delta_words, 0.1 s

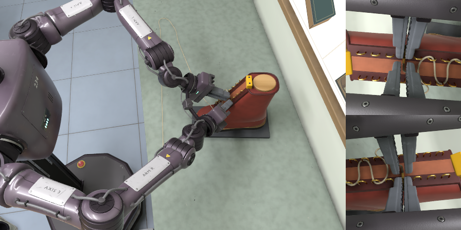R 117 907 573, 59 31 74, 49 -87 -3, 2. L 108 902 604, 87 49 -7, -49 87 3, 8. Base. Camera 1103, -7 86 51, 100 8 0

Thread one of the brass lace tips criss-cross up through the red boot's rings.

R left 1 up 1 near 9 close 2 L left 10 up 6 away 1 open 8 B500500500
